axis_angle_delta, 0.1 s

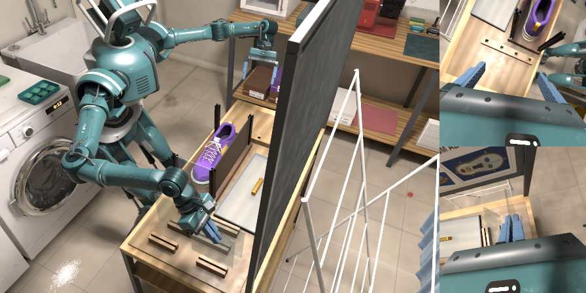R 574 -566 195, 59 -11 -80, -18 -98 0, 3. L 539 177 250, -1 -50 -86, -100 0 1, 110. Base. Camera 705 -1061 1028, -18 70 -69, 96 27 2

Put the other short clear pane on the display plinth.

right position: 0.1 0.0 5.4; gripper: 0.0
left position: 0.0 0.0 0.0
